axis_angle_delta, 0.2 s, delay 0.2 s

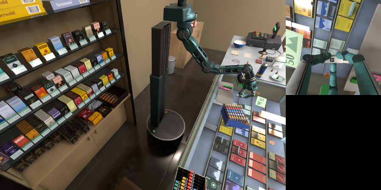R 641 14 1018, 0 0 -100, -96 29 0, 22, tips 0 -15 150, 15 9 150, -22 13 152. Base. Camera 386 -1114 1826, -41 62 -67, 86 51 -5

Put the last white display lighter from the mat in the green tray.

position: 0.0 0.0 -0.1; gripper: 2.5; thumb: 0.0 -0.9 0.1; index: 0.6 0.3 0.1; middle: 0.0 -0.1 -0.1
